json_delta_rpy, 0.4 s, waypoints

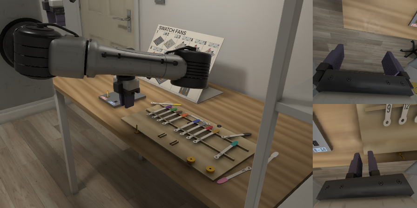R 375 -64 67, 0 0 -100, 9 -100 0, 17. L 332 443 304, 0 0 -100, 0 -100 0, 94. Base. Camera -146 -890 538, 56 70 -44, 78 -63 0

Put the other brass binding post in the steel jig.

{"right": {"position": {"x": -21.9, "y": -104.8, "z": -12.4}, "rotation": {"roll": -0.1, "pitch": 0.1, "yaw": 1.9}}, "left": {"position": {"x": -0.2, "y": 0.0, "z": -0.1}, "rotation": {"roll": 0.1, "pitch": 0.1, "yaw": 0.0}}, "base": {"forward": 0.0, "left": 0.2, "turn_left": 0.0}}
